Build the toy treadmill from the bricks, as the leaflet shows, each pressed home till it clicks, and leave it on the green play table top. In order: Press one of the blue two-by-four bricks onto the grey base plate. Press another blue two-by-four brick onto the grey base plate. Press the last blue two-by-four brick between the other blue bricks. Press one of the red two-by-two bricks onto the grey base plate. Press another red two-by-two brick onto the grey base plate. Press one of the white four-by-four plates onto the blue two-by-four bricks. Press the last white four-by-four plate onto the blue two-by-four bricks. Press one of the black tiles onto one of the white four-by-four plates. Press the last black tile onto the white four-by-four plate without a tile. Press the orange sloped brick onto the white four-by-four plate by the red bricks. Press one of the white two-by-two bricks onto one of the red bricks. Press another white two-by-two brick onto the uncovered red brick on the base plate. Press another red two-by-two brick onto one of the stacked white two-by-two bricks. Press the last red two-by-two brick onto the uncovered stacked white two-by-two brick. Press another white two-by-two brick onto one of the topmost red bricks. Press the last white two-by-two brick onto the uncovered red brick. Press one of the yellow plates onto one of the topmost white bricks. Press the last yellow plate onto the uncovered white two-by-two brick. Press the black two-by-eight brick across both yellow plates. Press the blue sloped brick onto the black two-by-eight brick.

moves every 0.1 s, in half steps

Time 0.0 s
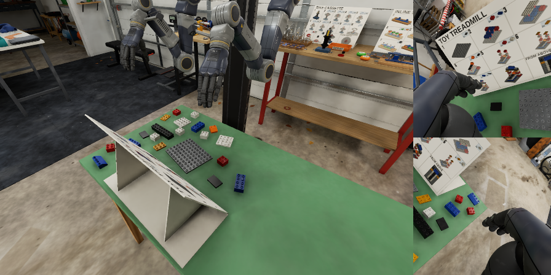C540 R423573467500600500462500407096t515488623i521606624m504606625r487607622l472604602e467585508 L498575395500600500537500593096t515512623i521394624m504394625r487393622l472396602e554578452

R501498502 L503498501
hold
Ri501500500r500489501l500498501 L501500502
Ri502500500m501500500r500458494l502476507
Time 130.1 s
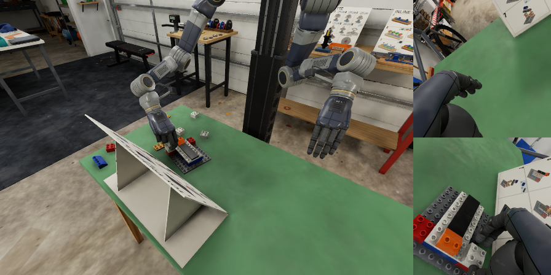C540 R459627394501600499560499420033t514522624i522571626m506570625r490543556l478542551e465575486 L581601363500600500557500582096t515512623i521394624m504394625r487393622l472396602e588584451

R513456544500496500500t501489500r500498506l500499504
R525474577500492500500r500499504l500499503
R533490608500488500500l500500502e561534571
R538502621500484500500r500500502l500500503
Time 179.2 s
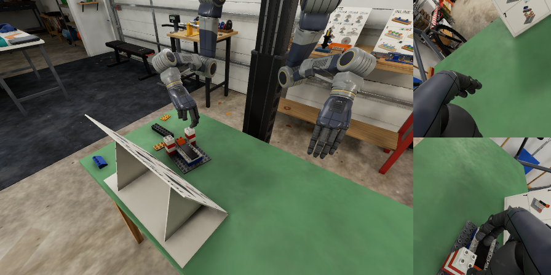C540 R479610408500600499560499420042t514518624i523575625m505575626r490541559l478540554e496586489 L581601363500600500557500582096t515512623i521394624m504394625r487393622l472396602e588584450

hold
Rr500500503l500500503
R499500502r500500502l500500502
Rr500500502
Rt501501500r500500502
Rt501500500i500502500m500499499
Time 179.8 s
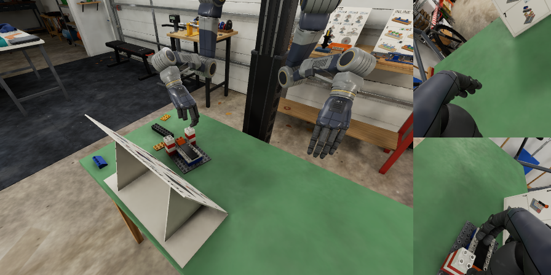C540 R479610408500600500560500420043t515518624i524575625m506576626r490540565l478539559e495586489 L581601363500600500557500582096t515512623i521394624m504394625r487393622l472396602e588584450

Rt500493502i498509502m499490495
Rt500483501i496520501m499477480
Rt500476499i494521499m500471462
Rt500478497i494519496m500481458l500500501
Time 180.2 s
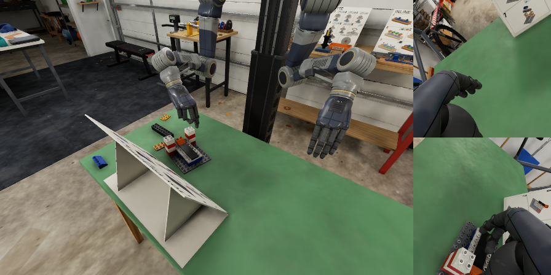C540 R479610408500600500560500420053t515506626i521591627m505556611r490540566l478539559e495586489 L581601363500600500557500582096t515512623i521394624m504394625r487393622l472396602e588584450

Ri496511497m501494474
Rm501499489
Rm500500496
hold
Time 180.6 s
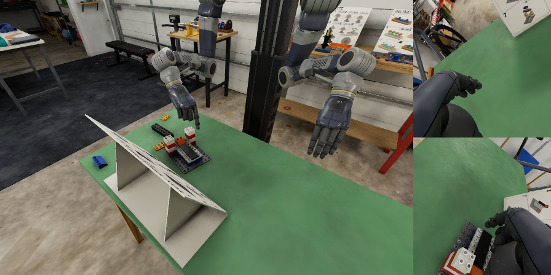C540 R479610408500600499560500420072t515488623i516606624m506544575r490541566l478539560e495586489 L581601363500600500557500582096t515512623i521394624m504394625r487393622l472396602e588584450

Rt500502501i499498501m500500499
R489504504500508500500t500510502i499489502
R468514507500522500500
R451516512500540500500t500506501
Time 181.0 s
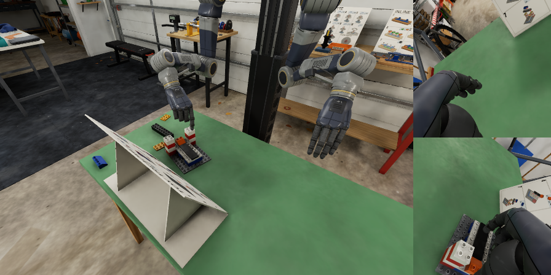C540 R474612409500600500550500414058t515496625i515595626m506544574r490541566l478539560e496586490 L581601363500600500557500582096t515512623i521394624m504394625r487393622l472396602e588584450

R440512516500554500500i500496500
R439508512500562500500i500496500
R441508506500564500500i500496500
R449510497499564502500t500500499i500496497
